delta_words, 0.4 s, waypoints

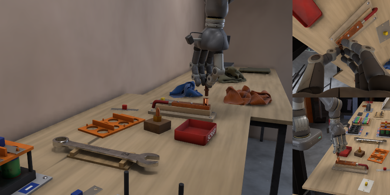R 210 151 903, -4 99 9, -38 -10 92, 8, tips 0 -14 175, 30 8 176, 0 17 178, -30 10 176. Camera 286, 0 23 97, 100 -1 0

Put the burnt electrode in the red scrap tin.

R left 16 up 17 near 54 ccw 14 close 8t500504499i500501500m500494498r500501500
